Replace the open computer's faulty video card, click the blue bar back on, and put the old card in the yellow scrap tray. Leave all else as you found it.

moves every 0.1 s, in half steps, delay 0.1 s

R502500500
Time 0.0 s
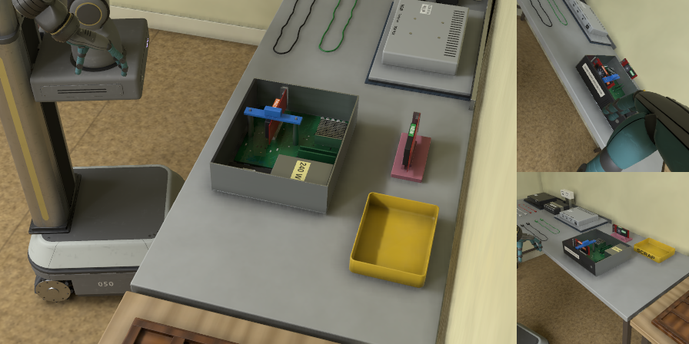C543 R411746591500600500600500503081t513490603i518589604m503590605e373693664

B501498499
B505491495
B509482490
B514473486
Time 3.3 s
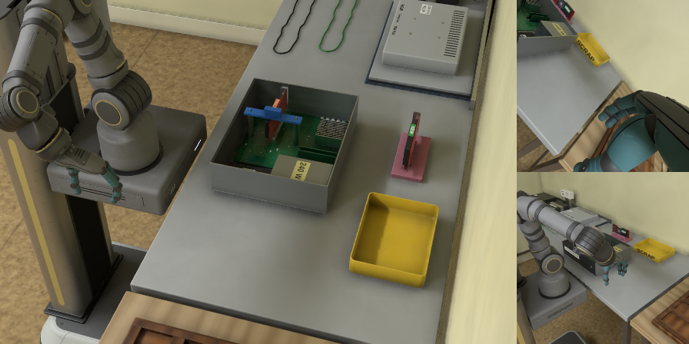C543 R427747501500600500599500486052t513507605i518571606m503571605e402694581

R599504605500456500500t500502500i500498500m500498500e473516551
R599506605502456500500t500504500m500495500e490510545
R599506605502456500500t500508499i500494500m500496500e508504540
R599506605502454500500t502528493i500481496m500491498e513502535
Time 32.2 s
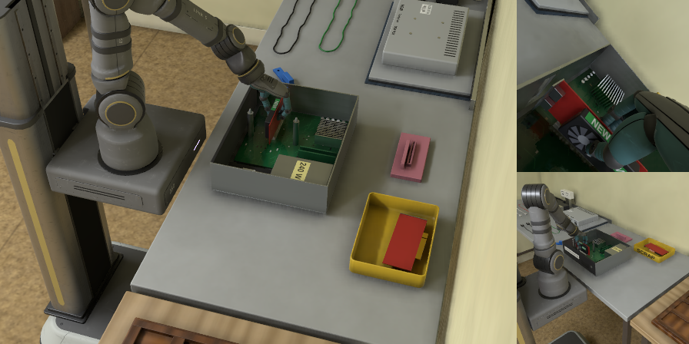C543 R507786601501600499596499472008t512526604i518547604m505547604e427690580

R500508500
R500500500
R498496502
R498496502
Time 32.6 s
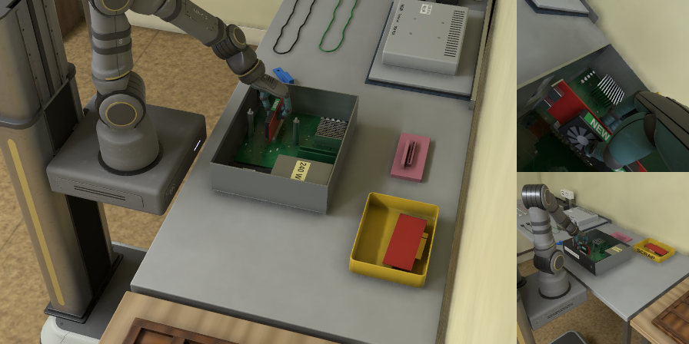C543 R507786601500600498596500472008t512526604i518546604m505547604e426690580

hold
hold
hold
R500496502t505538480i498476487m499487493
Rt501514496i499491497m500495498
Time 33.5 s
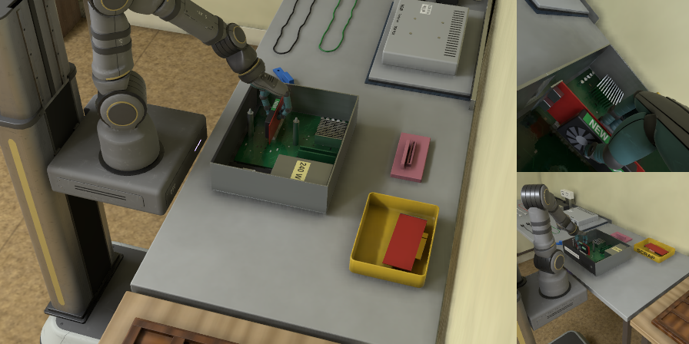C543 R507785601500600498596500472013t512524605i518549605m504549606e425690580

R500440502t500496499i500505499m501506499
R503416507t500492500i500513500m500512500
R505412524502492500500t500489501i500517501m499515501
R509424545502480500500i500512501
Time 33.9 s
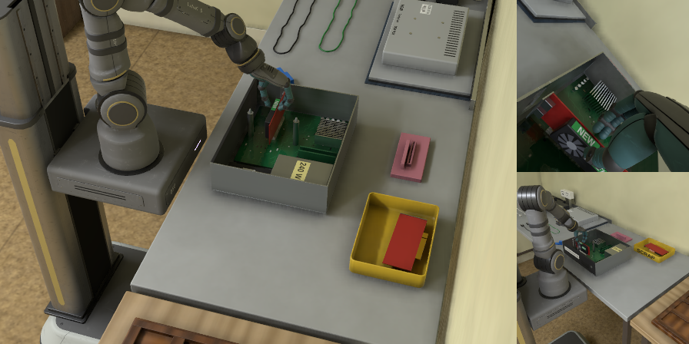C543 R507775602500600498596499473027t512518604i518558605m505558605e418690578

R515450573502468500500t500495500m499506500
R519472592500458500500
R522490607500452500500
R524498611502450500500
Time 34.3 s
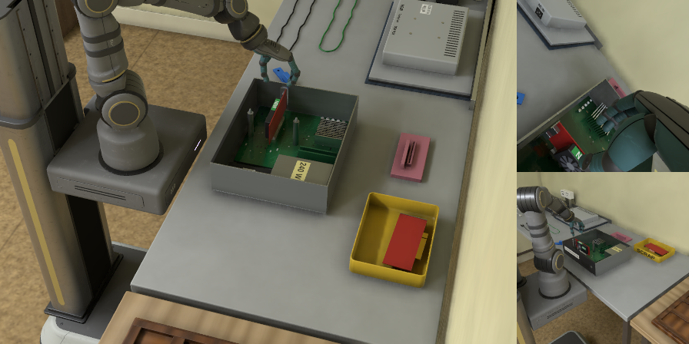C543 R509767614500600499600500490042t512512604i518566605m504566605e421690578

R525500616502450500500
R525500616502450500500
R524504611502450500500
R521514603502452500500
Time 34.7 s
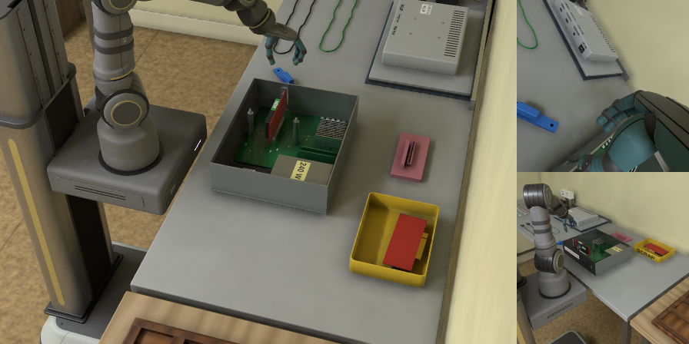C543 R513767633500600499598500518042t512512604i518566605m504566605e431691582

R518528590502456500500
R515548575502464500500
R511572553
R507588536
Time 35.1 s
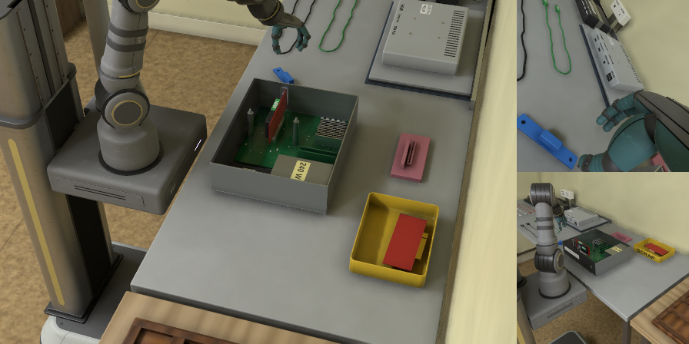C543 R516771646500600499592501539042t512512604i518566605m504566605e439692585

R504582519
R500564508
R500538500
hold
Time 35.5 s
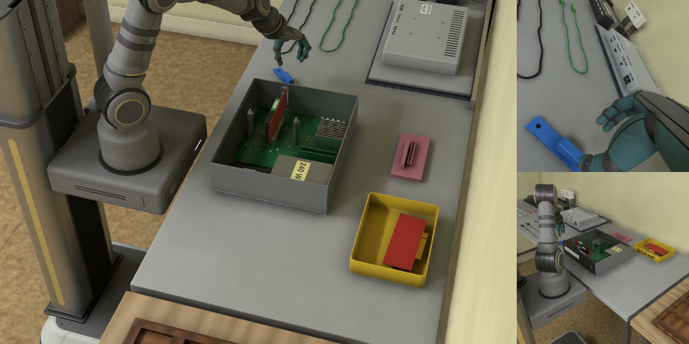C543 R517784651500600499590501543042t512512604i518566605m504566605e446696590

hold
hold
R500498498500498500500
hold
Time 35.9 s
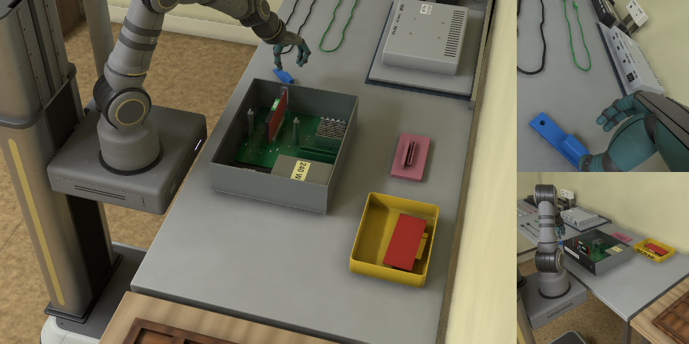C543 R517786651500600500590500543042t512512604i518566605m504566605e447696591

hold
hold
hold
R500510498t501506501i500495500m499495500
R498522498502502498500
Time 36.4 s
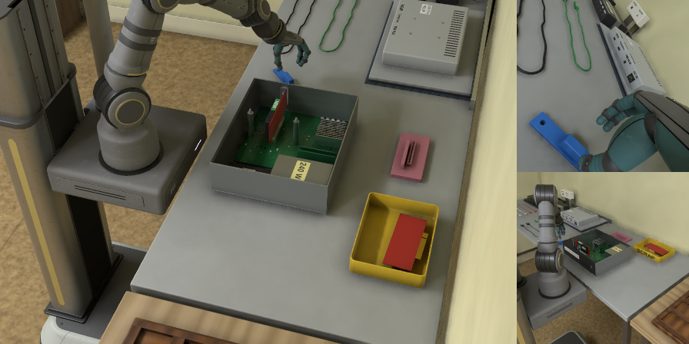C543 R517786651500600499590501544042t512512604i518566605m504566605e447696591

R498540498i500495500m500495500
R498550498t500505500i500495500m500495500
R498552498t500505500i500495500m500495500
R498544498t500505500i500494500m500495500
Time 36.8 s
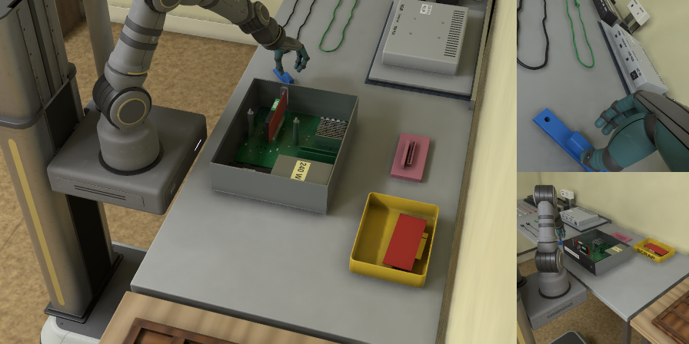C543 R516792651500600500590500543029t513518605i518560605m503560605e449698595

R498528498t500505500i500494500m500495500
Rt500505500i500494500m500495500
Rt500505500i500494500m500495500
Rt500506500i500494500m500495500
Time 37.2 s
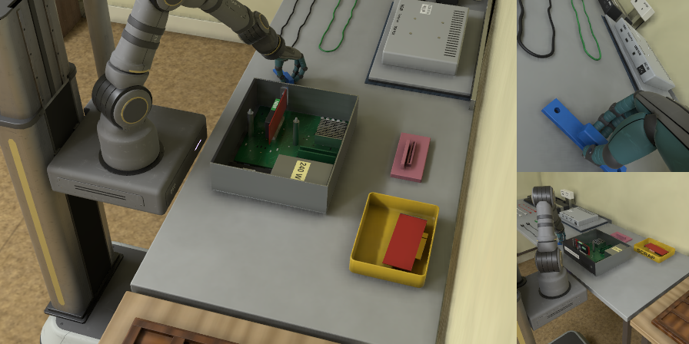C543 R516797651500600500590500543016t513524605i518553606m503553605e449699598

Rt500506500i500494500m500495500
Rt500501500i500499500m500497500
Rt500506498i500496498m500499499
R500498498t500510496i499494497m500498498
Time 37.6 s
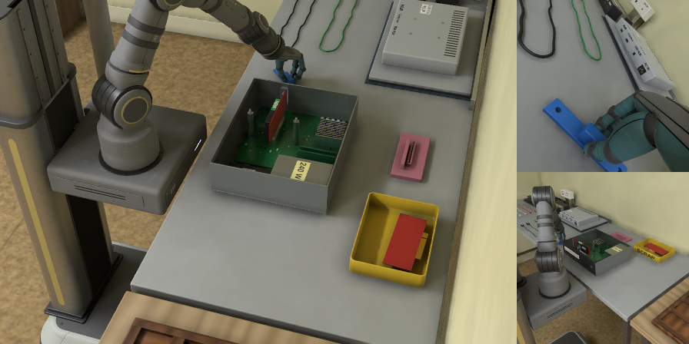C543 R516797651500600500590499543012t513526605i518550606m503550606e449699598

R500488498500498500500t501514495i499492497m500497498
R500472498t501512496
R502446498500490500500
R502420498500482500500i500491497
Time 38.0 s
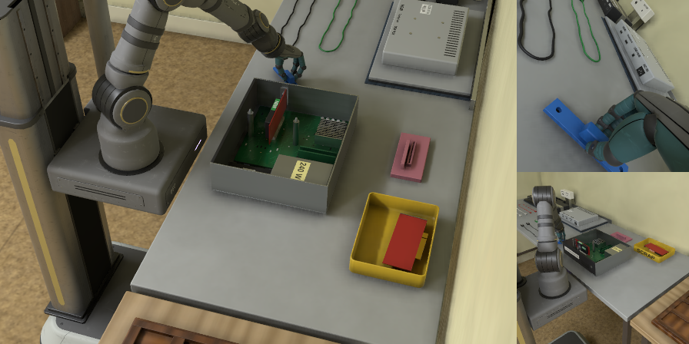C543 R516795651500600500590500544010t513528604i517550606m503550605e449698596

R502394498500474500500
R499378494500468500500
R496372479500462502500
R493380458500458502500
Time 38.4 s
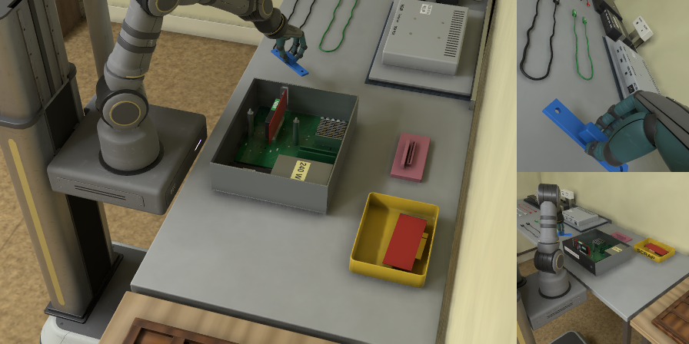C543 R516776650500600500582500558010t513528604i518549606m503550605e445694584

R485408425502456502500
R481442398502456500500
R477472379502458500500
R477488368502460500500
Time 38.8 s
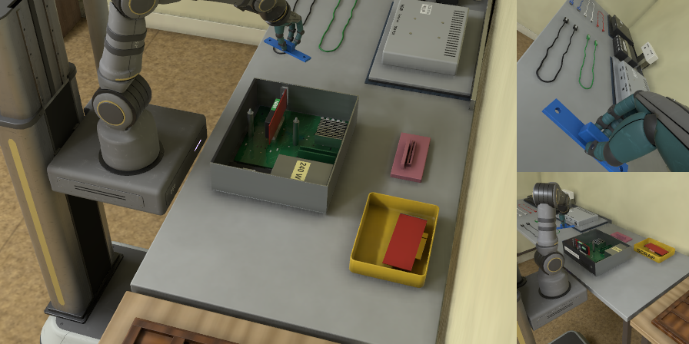C543 R514764636500600500566500576010t513528604i518549606m503550605e434691579

R475494366502462500500
R476496364502464500500
R474498362502464500500
R474500362500464500500
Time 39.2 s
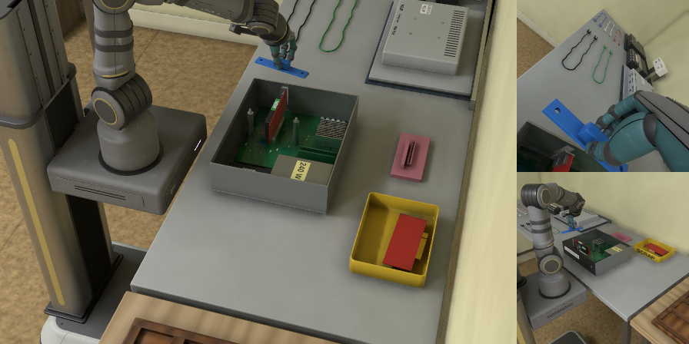C543 R510763615500600501548499587010t513528604i518549606m503550605e427690582

R475504368500466500500
R478512381500470500500
R482520410500478502500
R490524443500486502500
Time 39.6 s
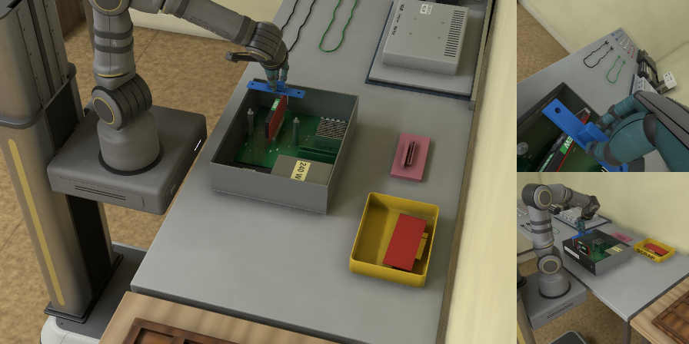C543 R507764597501600501534499594010t513528604i518549606m503550605e427690580

R494520472
hold
hold
hold
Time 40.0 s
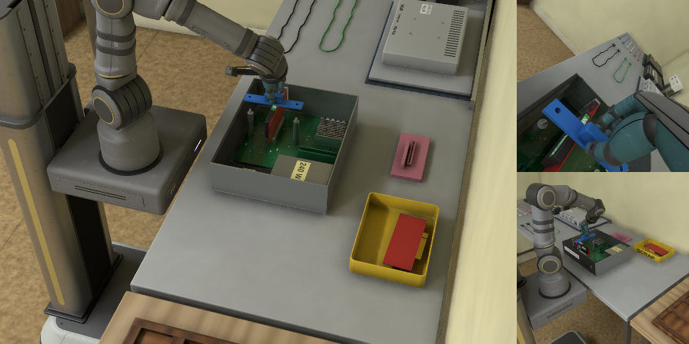C543 R506767592500600501530499596010t513528604i518549606m503550605e430690577

R500500498
hold
R501508496500502500500
R501522496502506500500
R499530496502508500500
R500532498
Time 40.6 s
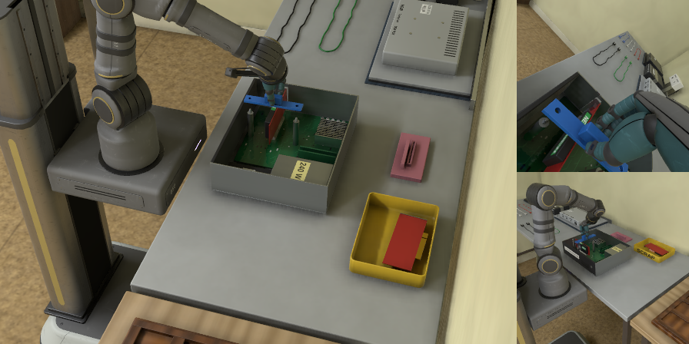C543 R505769592500600501531499595010t513528604i518549606m503550605e430690577

R500526498t502511497
R500520498
R500514498
R500512500
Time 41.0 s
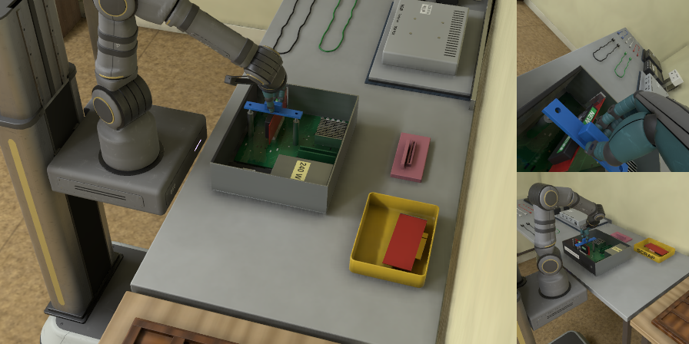C543 R505773592500600502533499594010t513528604i518549606m503550605e431690576

R500512500
R500512500
R500512498
R500512498
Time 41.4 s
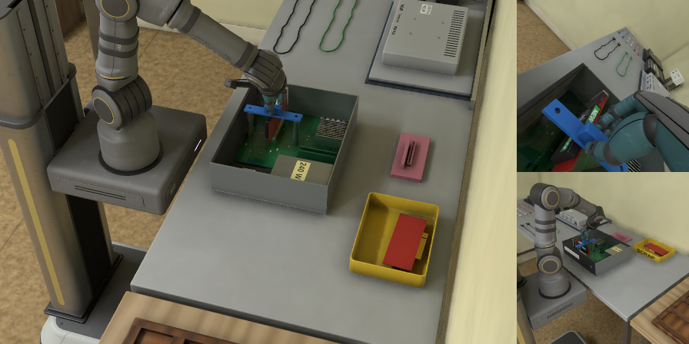C543 R505775592500600502533499594010t513527605i518549606m503550605e432691575

R500510498
hold
hold
hold
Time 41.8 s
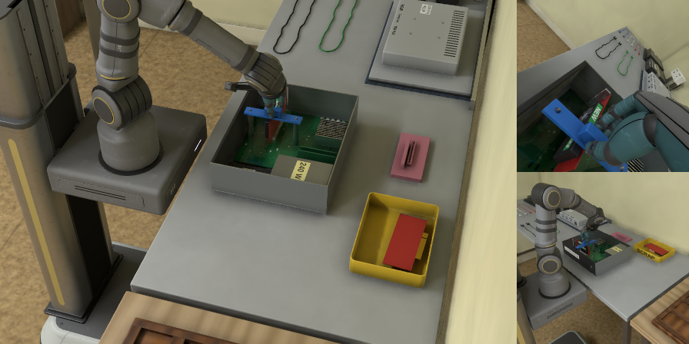C543 R505777592500600502533499594010t513527605i518549605m503550605e433691575

R500504498t504523491i499484493m501492497
R500506498t506537479i498475486m501487493
R500514498t508544469i497469480m501484491
R498520498
R500528498i497468479m501484491
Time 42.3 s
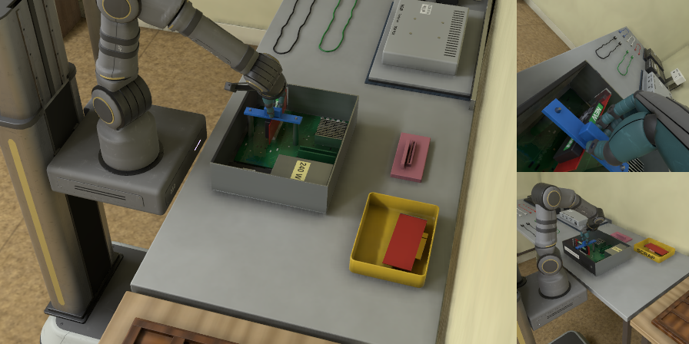C543 R505777592500600502533498594007t513529604i518549605m502550604e433691574

R500534498t508543469i497469480m502484492
hold
hold
R500524498
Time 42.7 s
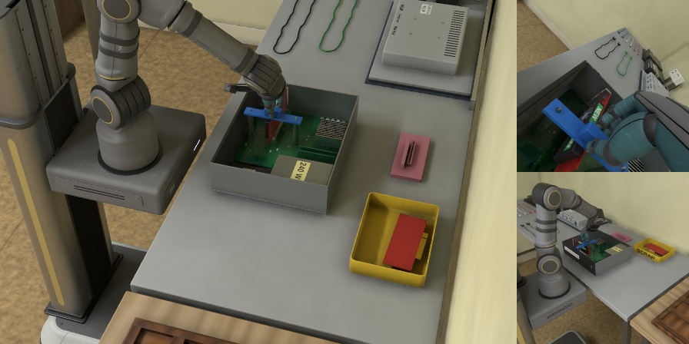C543 R505777592500600503533497594007t513529604i518549605m505549604e434691574

R500514498
R500504498
R500498498
hold
hold
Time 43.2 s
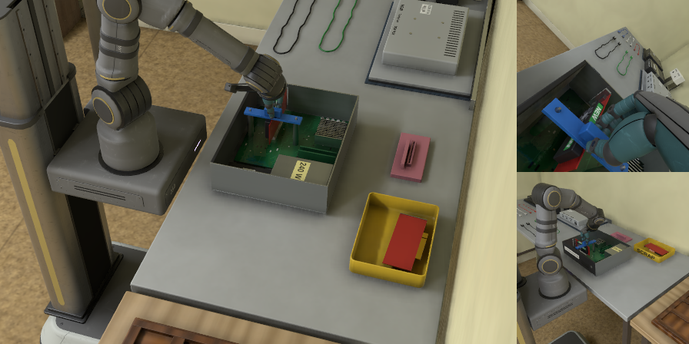C543 R505777592500600502533498594008t513529604i519549605m506549604e433691574

R498498498
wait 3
R500496498t503525488i498483492m499492496
Rt500499500i500499500m500499500
R500494498i500501500m500501500
R498492500t500499500i500502500m500501500
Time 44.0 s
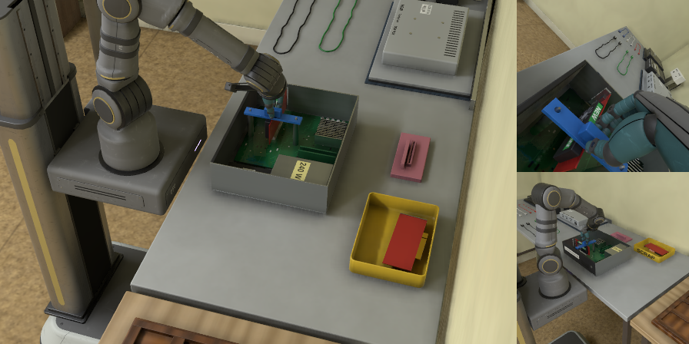C543 R506777592500600502533498594010t513527604i519550606m506551605e433691575

R498484498t500499500i500502500m500502500
R500470498t500498500i500503500m501502500
R500444498t500492500i500508500m500509500
R500416500t500487500i499512500m499514500
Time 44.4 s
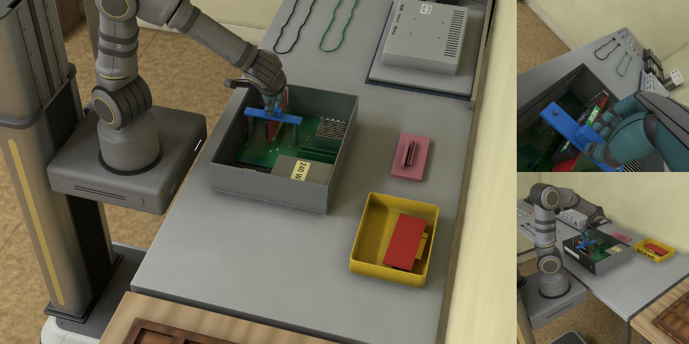C543 R505774592500600502533499594015t513525604i519553606m506553605e432690575

R500398500t500484500i499516499m498518500
R500394500t500483500i499517499m498518500
R500412498m498511500
R500438498i500507500m499505500
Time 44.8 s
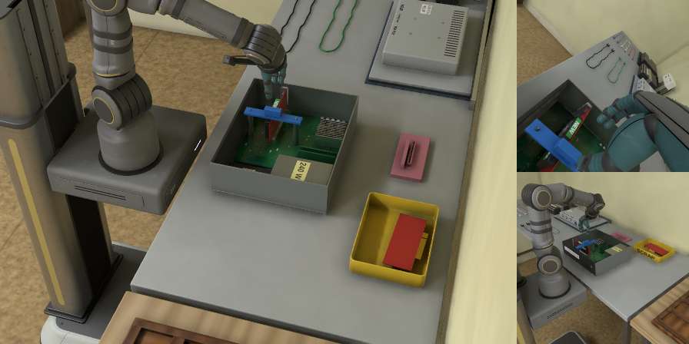C543 R505758592500600501533499594052t513508605i518571605m504573605e427690580

R500464498
hold
hold
hold
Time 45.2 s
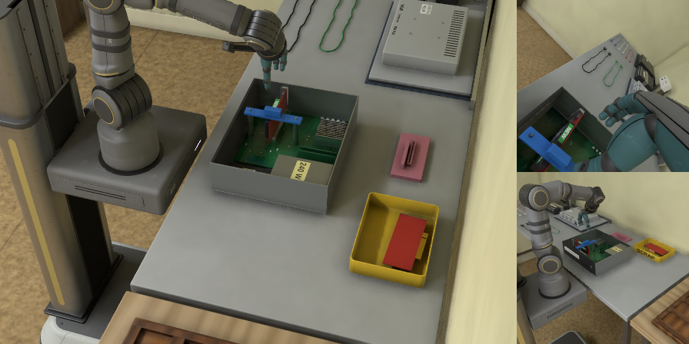C543 R505752592500600501533499594060t513503604i518576605m504576605e425690581

hold
hold
hold
hold
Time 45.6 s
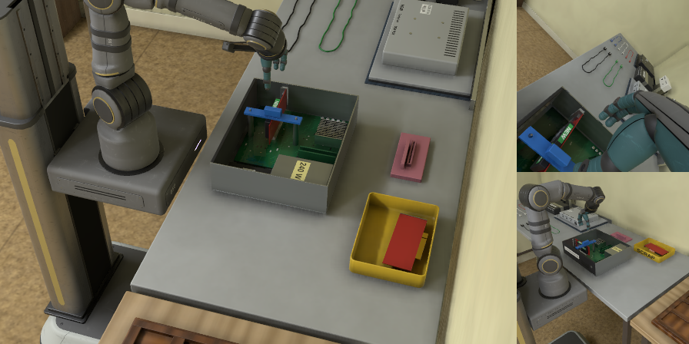C543 R505752592500600502533499594060t513503604i518576605m504576605e425690581

hold
hold
hold
hold
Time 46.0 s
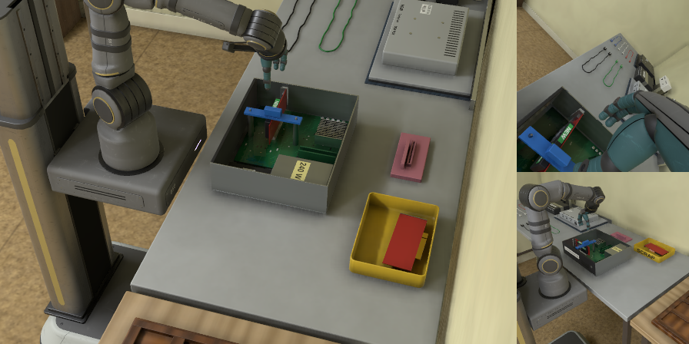C543 R505752592500600502533499594060t513503604i518576605m504576605e425690581

done
